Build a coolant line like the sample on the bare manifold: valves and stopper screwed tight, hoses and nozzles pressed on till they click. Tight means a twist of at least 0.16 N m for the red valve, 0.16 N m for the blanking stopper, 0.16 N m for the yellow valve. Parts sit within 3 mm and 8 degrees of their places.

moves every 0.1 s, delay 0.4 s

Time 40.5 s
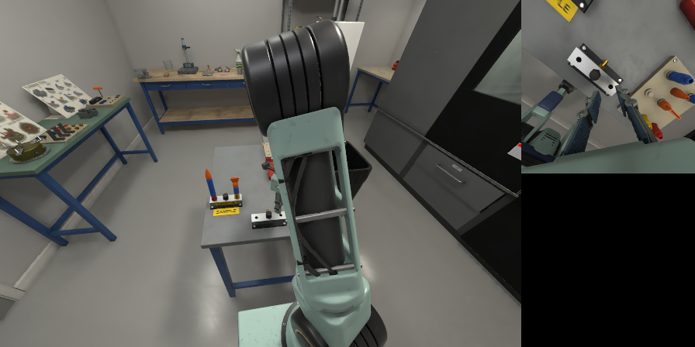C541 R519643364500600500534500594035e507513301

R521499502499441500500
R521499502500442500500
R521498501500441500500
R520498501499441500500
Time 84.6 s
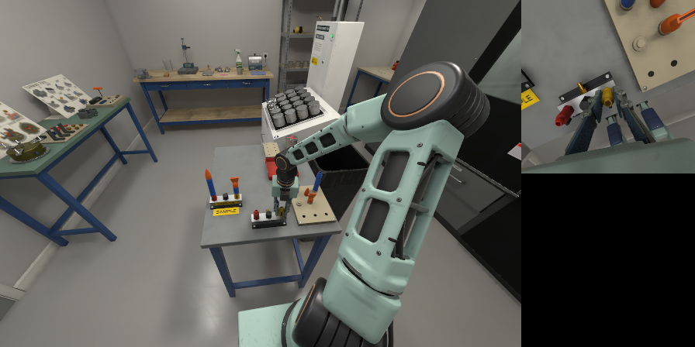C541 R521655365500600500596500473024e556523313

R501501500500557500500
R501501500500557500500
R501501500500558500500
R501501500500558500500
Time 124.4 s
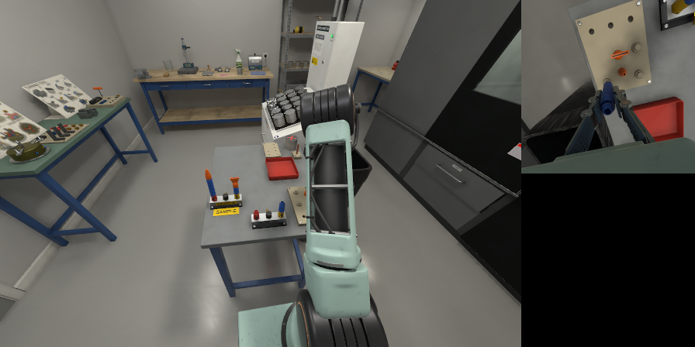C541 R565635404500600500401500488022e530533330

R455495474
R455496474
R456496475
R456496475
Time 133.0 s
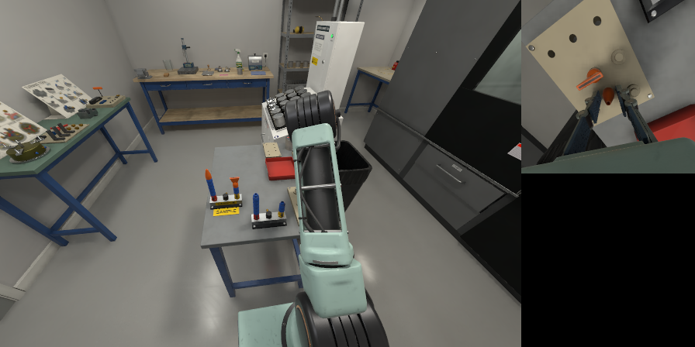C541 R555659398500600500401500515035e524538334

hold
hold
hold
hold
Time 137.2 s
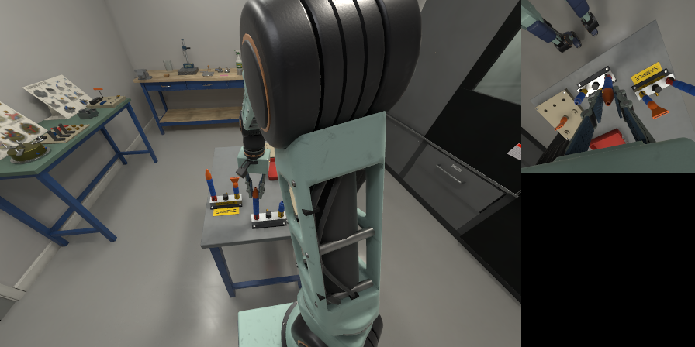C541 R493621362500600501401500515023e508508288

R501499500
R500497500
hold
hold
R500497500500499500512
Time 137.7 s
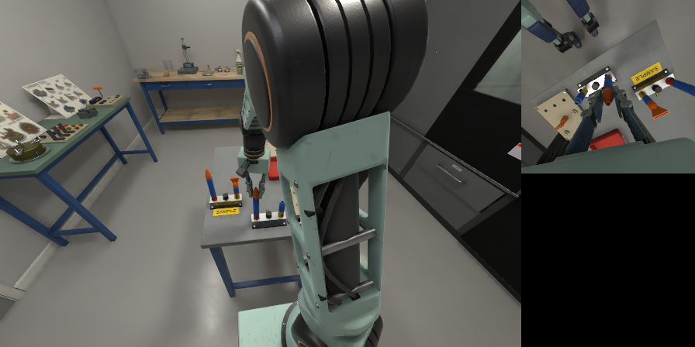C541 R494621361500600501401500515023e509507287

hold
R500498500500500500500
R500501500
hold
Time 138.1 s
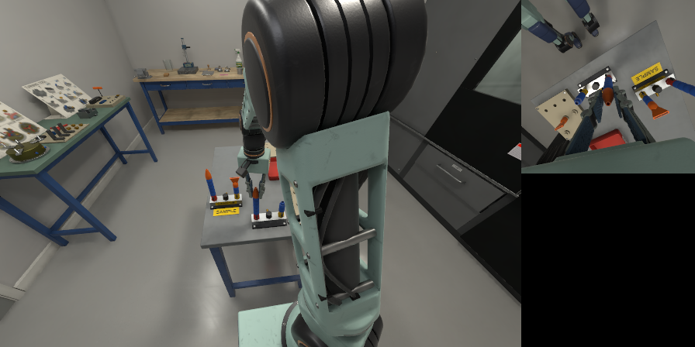C541 R493621361500600500401500515023e509507287

hold
hold
R500486500
R500470500
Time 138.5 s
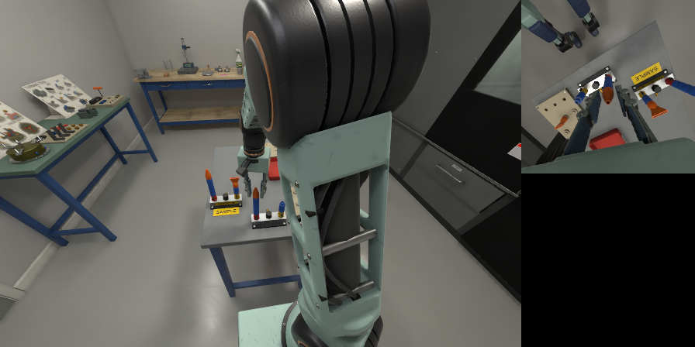C541 R493621361500600500401500514035e509507287

R502458500500498500500
R507456503500495500500
R521469508499484500500
R535488513499472500500
R541508515499467500500
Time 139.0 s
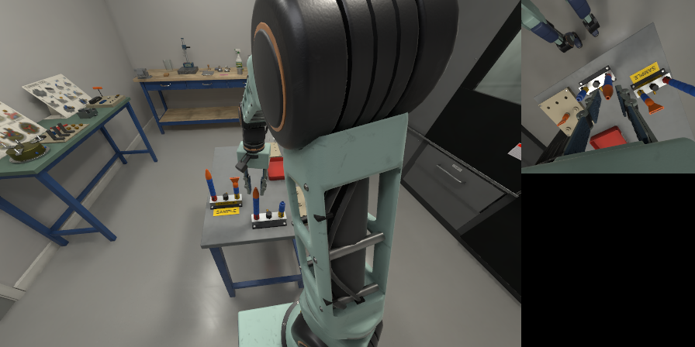C541 R493614361500600500401500514035e511506284

R542521515499466499500
R542527515500466499500
R541527515500466500500e498507522
R541526514500467500500
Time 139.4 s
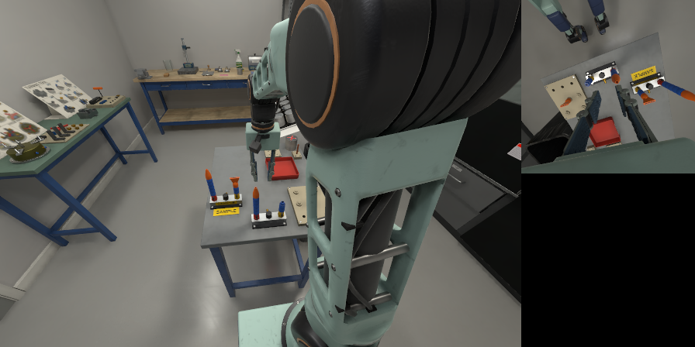C541 R502601365500600500400500491035e517505282

R540526515500467500500
R541526515500466500500
R541526515501466500500
R541526514501466500500
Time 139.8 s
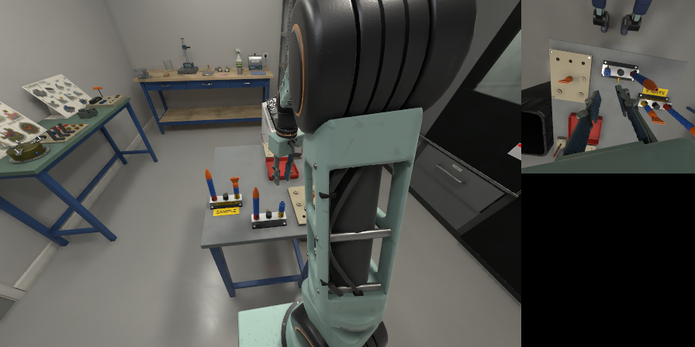C541 R520611371500600500418499443035e516507291

R540526514501466500500
R539528515501467499500
R536529513501470499500
R525526508500480500500
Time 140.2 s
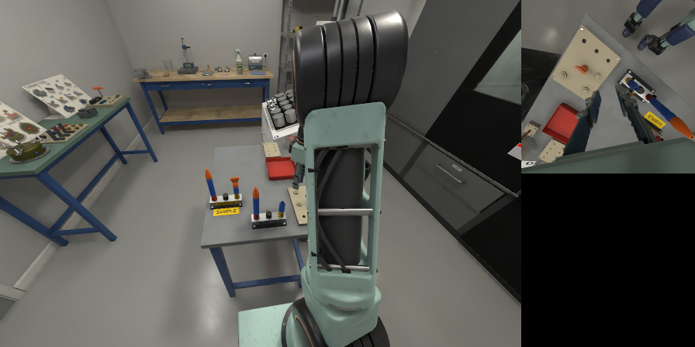C541 R538623378499600499455499411035e520512303

R512520504501491500500
R503513502501496499500
R500505501
R500501500
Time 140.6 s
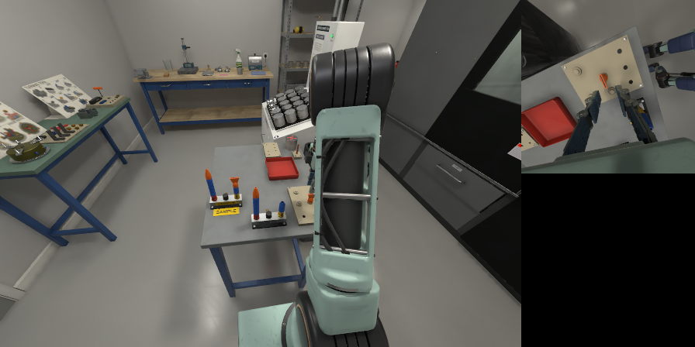C541 R555635384500600500502500400035e529519315

hold
hold
hold
R499511500e497505506
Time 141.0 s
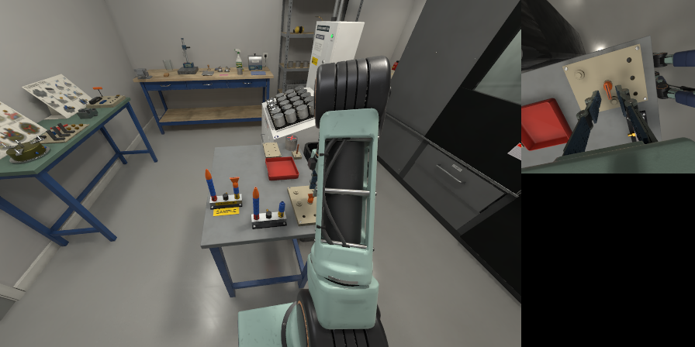C541 R558641386500600500512500401035e531522319

R498522501
R498528501
R499528500
R500525500
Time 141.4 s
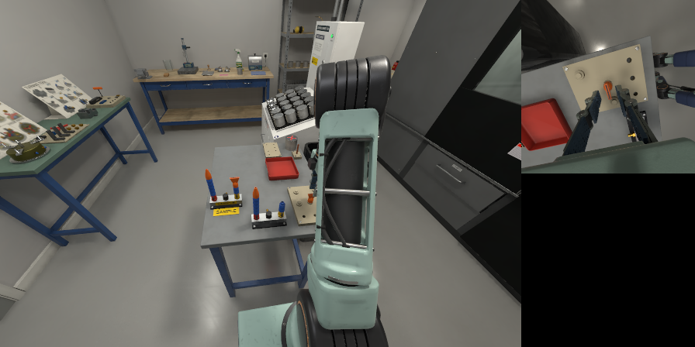C541 R558641386500600500511500401035e531521319

R500519501
R500511500
hold
hold
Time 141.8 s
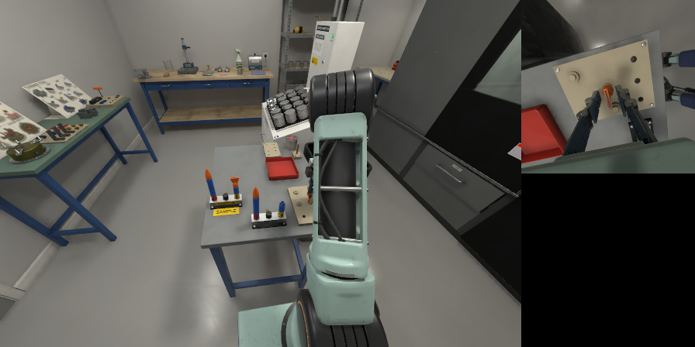C541 R557655386500600500511500401035e531527325

R500500500500500501464
R500500500
R500500500500500500500
hold
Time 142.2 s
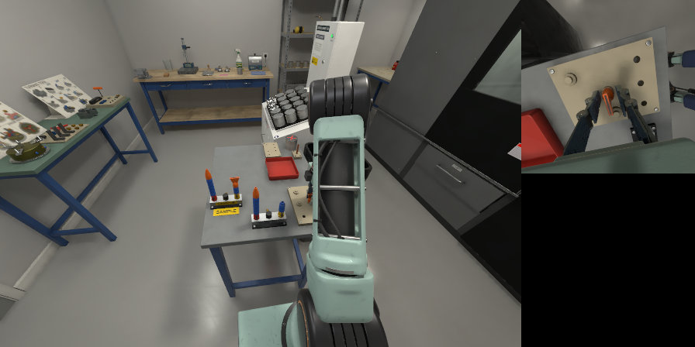C541 R557657386501600500511500401035e531528326

hold
hold
hold
hold
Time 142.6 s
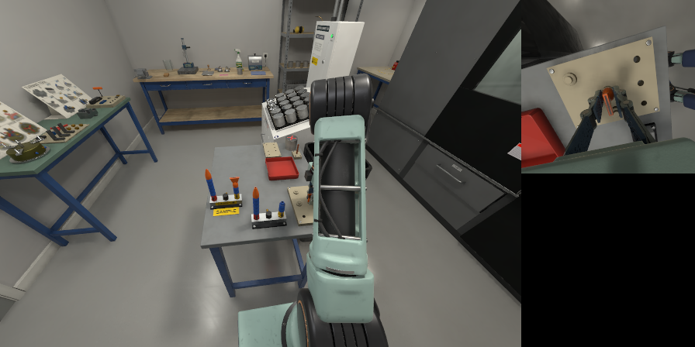C541 R557657386500600500511500401024e532528326

R500487500
R499472500
R496461498
R490459494e490481478
R481462489
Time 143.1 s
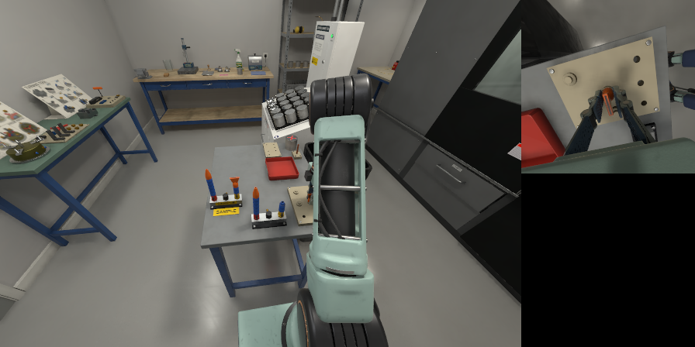C541 R557657386500600500511500401023e532528326

R472469484
R466477481
R462484479
R460487478
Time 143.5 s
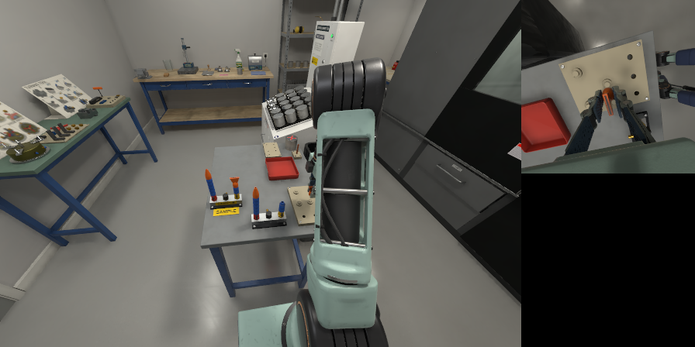C541 R555642385500600501511501401023e529521318

R460488477
R460490477
R463494479
R475503486
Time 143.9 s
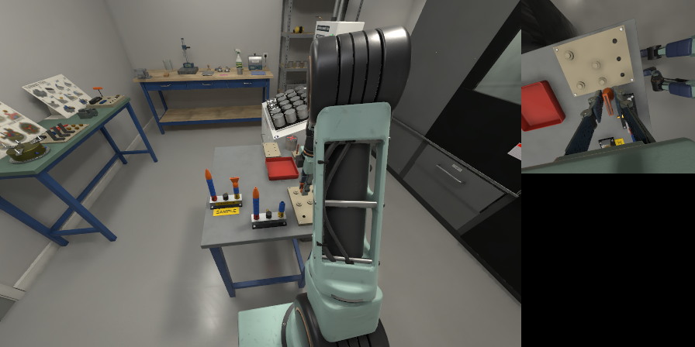C541 R541632377500600501511501401023e524513305

R487510493
R495510498
R499505500
hold
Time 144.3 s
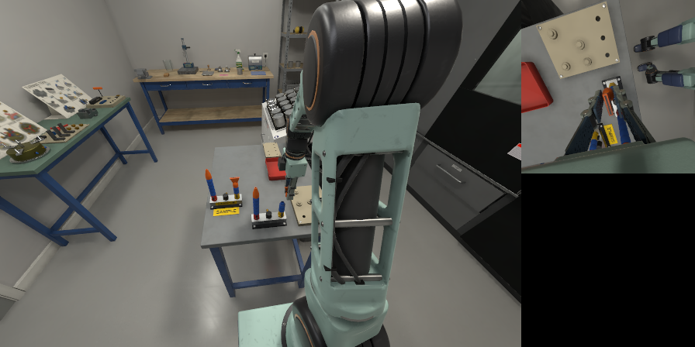C541 R524628367500600501511500401023e521508294

R500500500
hold
hold
hold
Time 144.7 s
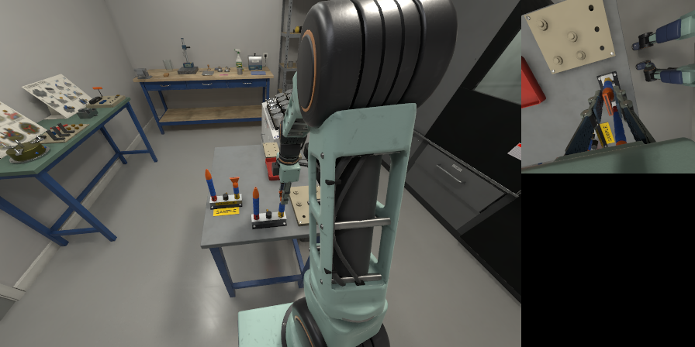C541 R521631365500600500511500401023e520508295

R499506500
R498512500
R499513500
R500510500
R500508500
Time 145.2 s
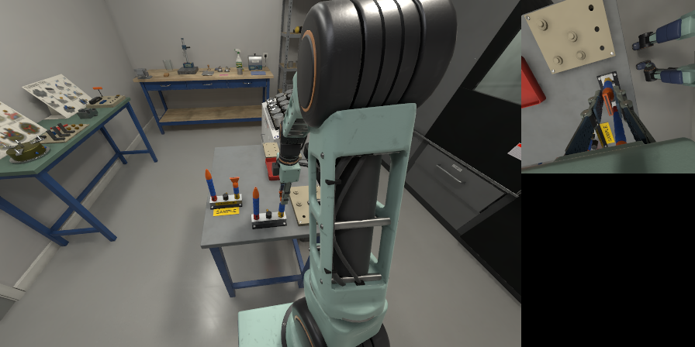C541 R521631365500600500511500401023e520508295

R499510499
R499513499
R499514500
R499512500
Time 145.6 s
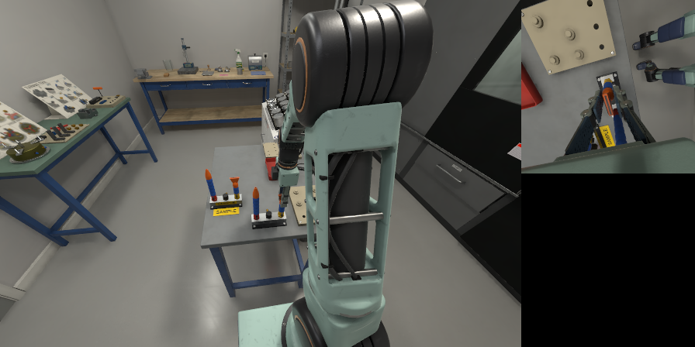C541 R520636365500600500511500401023e519509298

hold
hold
R500505500
R501501500
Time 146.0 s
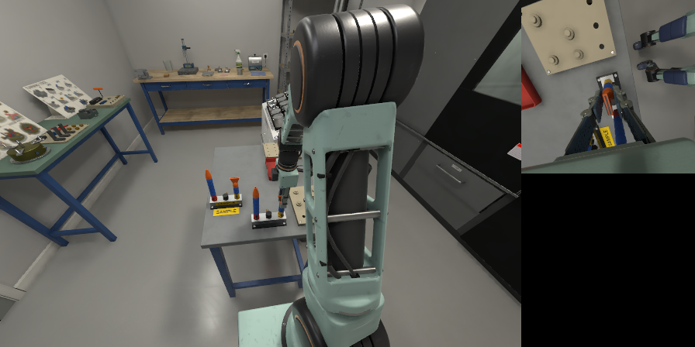C541 R520637366500600500511500401023e519510300

R501499500
R500497500
hold
hold
R501497500500500500512
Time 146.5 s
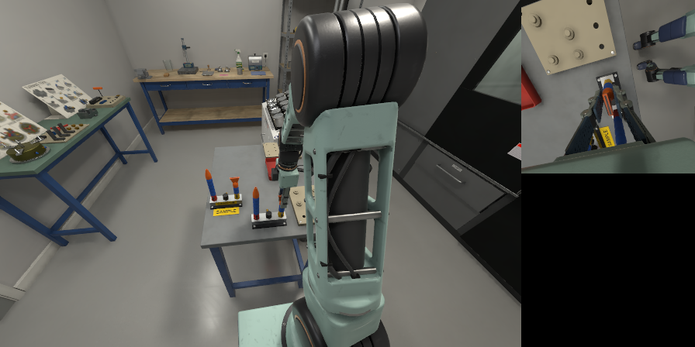C541 R520637365500600500511500401023e519510298

hold
hold
hold
R499493500
R500479500
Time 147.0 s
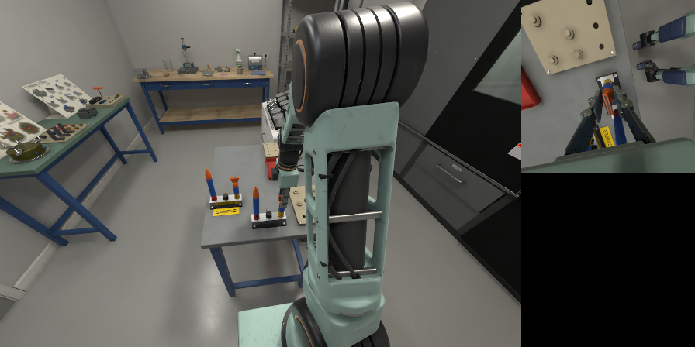C541 R521637365500600500511500401027e519510298

R500464500
R500455499
R499451499500503499500
R498451497500508499500
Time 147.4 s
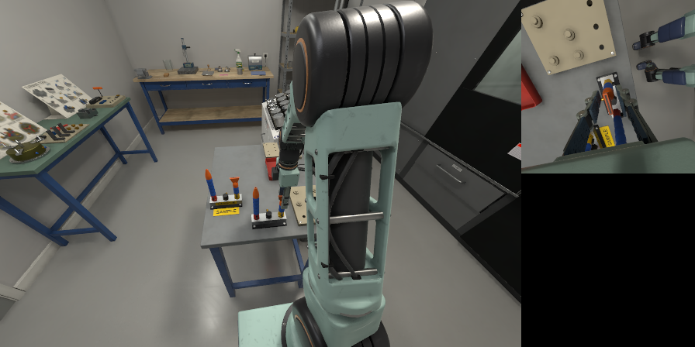C541 R521635365500600500511500401036e519509297

R495458491500521500540
R491472484500538500540
R487484479500550500540
R485494477499554500540
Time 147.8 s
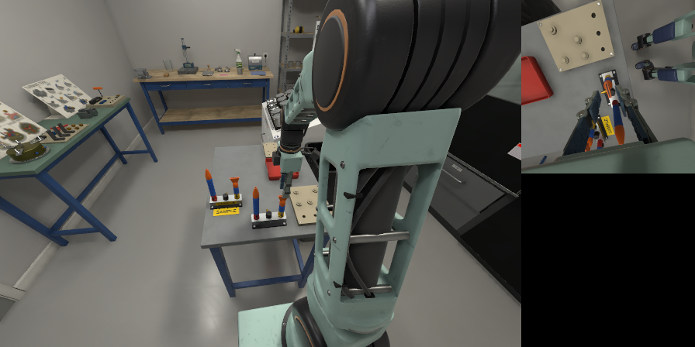C541 R520617365500600501510501400036e522505287

R486499478500554501540
R486500478500555501540
R488500479500549500540
R491500484500538500540
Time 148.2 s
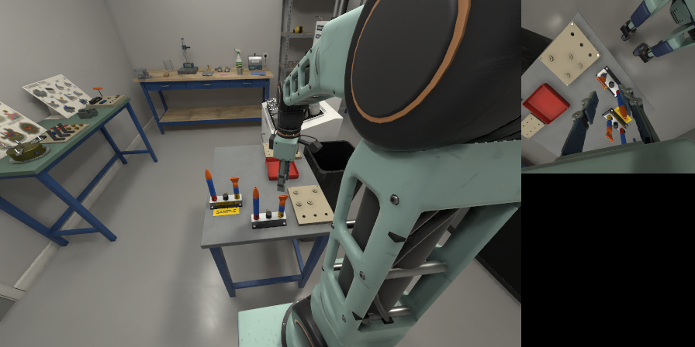C541 R517603358500600501460501409054e526503276

R494500491500525501527
R497500495499513501500
R499500498499505500500
R499500500
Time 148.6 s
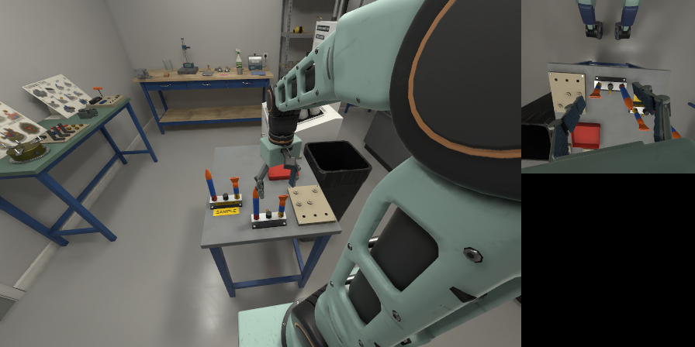C541 R511603349501600501407501464111e529502268

R499500500500500500500
hold
hold
hold
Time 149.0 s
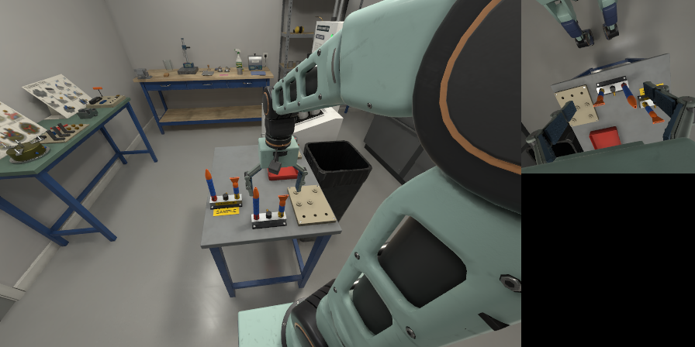C541 R509603346500600500401500488137e529502266

hold
hold
hold
hold
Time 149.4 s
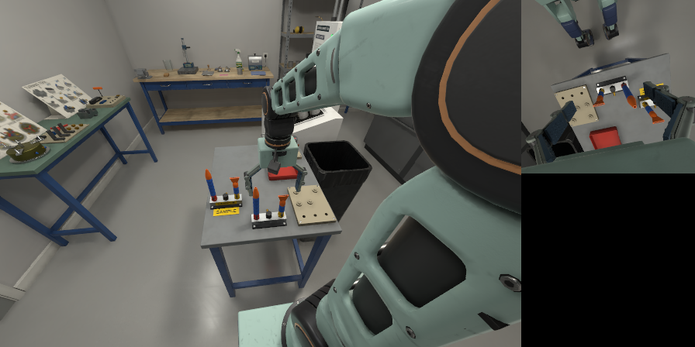C541 R509603346500600500401500488137e529502266

hold
hold
hold
hold
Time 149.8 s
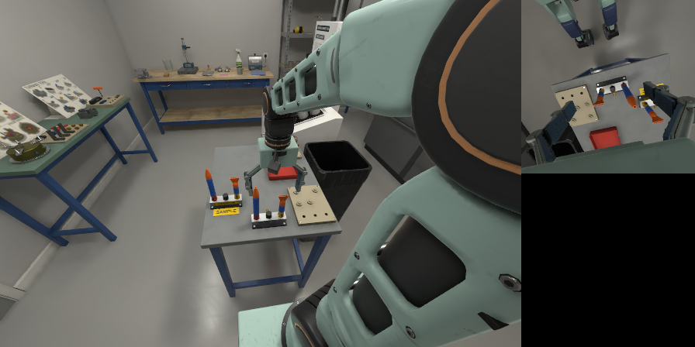C541 R509603346500600500401500488137e529502266

done
